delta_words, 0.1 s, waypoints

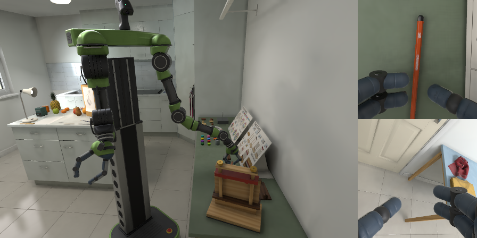R -359 418 617, -45 62 -64, -82 -57 1, 38, tips 0 -28 145, 12 27 146, -12 27 147. L 366 789 1277, 3 100 0, 95 -3 -32, 19, tips 0 20 130, 12 -17 131, -12 -17 131. Base. Camera 1618, -1 32 95, 100 3 0

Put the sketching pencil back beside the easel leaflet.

R left 1 tipaway 0 close 1t500500500i500500500m500500500 L left 1 up 54 away 1 tipnear 2 tipright 12 close 1t500499500i500500499m500500500 B500500500
